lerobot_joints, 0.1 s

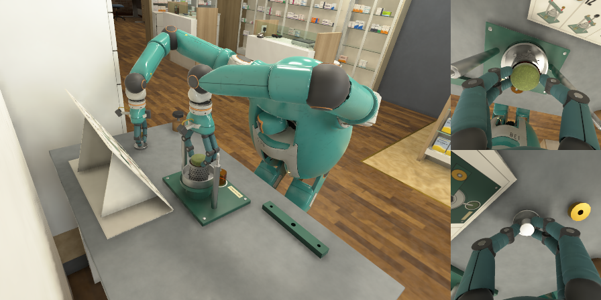R joints 124 103 -114 113 -82 66 -16, 434 -417 29, 1 1 -100, -69 -72 -1, 16, tips 0 -17 145, 12 16 146, -12 16 146. L joints 138 36 -92 92 -67 79 -5, 458 -54 145, 0 0 -100, 7 -100 0, 43, tips 0 31 146, 12 -29 147, -12 -30 147. Torso joints 376. Base. Camera 931 445 590, -65 -55 -52, -68 73 8
{"right_j1.pos": 123.7, "right_j2.pos": 103.3, "right_j3.pos": -113.7, "right_j4.pos": 113.0, "right_j5.pos": -82.2, "right_j6.pos": 66.0, "right_j7.pos": -15.5, "right_grip.pos": 12, "right_thumb_x.pos": 0.0, "right_thumb_y.pos": -16.6, "right_thumb_z.pos": 145.1, "right_index_x.pos": 11.5, "right_index_y.pos": 16.5, "right_index_z.pos": 146.4, "right_middle_x.pos": -11.5, "right_middle_y.pos": 15.6, "right_middle_z.pos": 146.2, "left_j1.pos": 137.8, "left_j2.pos": 35.6, "left_j3.pos": -92.2, "left_j4.pos": 91.9, "left_j5.pos": -66.8, "left_j6.pos": 78.5, "left_j7.pos": -4.6, "left_grip.pos": 34, "left_thumb_x.pos": 0.0, "left_thumb_y.pos": 30.7, "left_thumb_z.pos": 145.6, "left_index_x.pos": 11.5, "left_index_y.pos": -29.1, "left_index_z.pos": 146.7, "left_middle_x.pos": -11.5, "left_middle_y.pos": -30.3, "left_middle_z.pos": 146.7, "t1.pos": 376.4, "forward.pos": 0.0, "left.pos": 0.0, "turn_left.pos": 0.0}

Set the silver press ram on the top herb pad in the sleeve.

{"right_j1.pos": 123.9, "right_j2.pos": 103.5, "right_j3.pos": -113.5, "right_j4.pos": 113.1, "right_j5.pos": -82.0, "right_j6.pos": 66.4, "right_j7.pos": -15.6, "right_grip.pos": 0, "right_thumb_x.pos": 0.0, "right_thumb_y.pos": -6.6, "right_thumb_z.pos": 141.1, "right_index_x.pos": 11.5, "right_index_y.pos": 8.5, "right_index_z.pos": 143.4, "right_middle_x.pos": -11.5, "right_middle_y.pos": 8.6, "right_middle_z.pos": 143.2, "left_j1.pos": 137.8, "left_j2.pos": 35.6, "left_j3.pos": -92.2, "left_j4.pos": 92.0, "left_j5.pos": -66.8, "left_j6.pos": 78.4, "left_j7.pos": -4.6, "left_grip.pos": 22, "left_thumb_x.pos": 0.0, "left_thumb_y.pos": 25.7, "left_thumb_z.pos": 144.6, "left_index_x.pos": 11.5, "left_index_y.pos": -26.1, "left_index_z.pos": 145.7, "left_middle_x.pos": -11.5, "left_middle_y.pos": -26.3, "left_middle_z.pos": 145.7, "t1.pos": 376.4, "forward.pos": 0.0, "left.pos": 0.0, "turn_left.pos": 0.0}
